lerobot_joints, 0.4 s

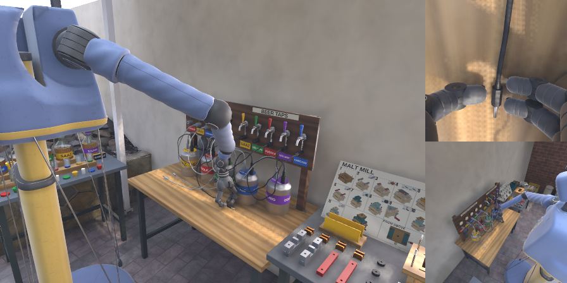R joints 60 38 -102 75 -57 -25 121, 734 -366 14, 5 -18 -98, 100 8 3, 22, tips 0 -23 158, 15 22 160, -15 21 160. Torso joints 938. Base. Camera -212 -1355 845, 61 73 -31, 77 -64 2
{"j1.pos": 60.0, "j2.pos": 37.7, "j3.pos": -102.5, "j4.pos": 74.5, "j5.pos": -57.5, "j6.pos": -24.9, "j7.pos": 121.4, "grip.pos": 15, "thumb_x.pos": 0.0, "thumb_y.pos": -23.2, "thumb_z.pos": 158.4, "index_x.pos": 15.2, "index_y.pos": 21.6, "index_z.pos": 159.9, "middle_x.pos": -15.2, "middle_y.pos": 21.2, "middle_z.pos": 159.5, "t1.pos": 937.6, "forward.pos": 0.0, "left.pos": 0.0, "turn_left.pos": 0.0}

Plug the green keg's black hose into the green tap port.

{"j1.pos": 59.2, "j2.pos": 37.2, "j3.pos": -102.2, "j4.pos": 73.2, "j5.pos": -56.3, "j6.pos": -24.7, "j7.pos": 120.9, "grip.pos": 15, "thumb_x.pos": 0.0, "thumb_y.pos": -22.7, "thumb_z.pos": 158.9, "index_x.pos": 15.2, "index_y.pos": 21.5, "index_z.pos": 159.9, "middle_x.pos": -15.2, "middle_y.pos": 21.2, "middle_z.pos": 160.5, "t1.pos": 937.7, "forward.pos": 0.0, "left.pos": 0.0, "turn_left.pos": 0.0}
